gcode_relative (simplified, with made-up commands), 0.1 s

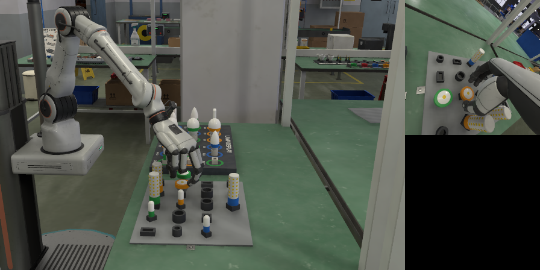R 579 -330 74, 0 0 -100, 82 -58 0, 60, tips 21 26 177, 34 107 178, 9 107 178, -14 57 93, -30 55 84. Base. Camera 678 -1632 662, -3 95 -32, 100 3 1

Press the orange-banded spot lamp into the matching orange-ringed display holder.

G91 G1 X0.0 Y0.0 Z0.0 A0.0 B0.0 C0.0 S59.7
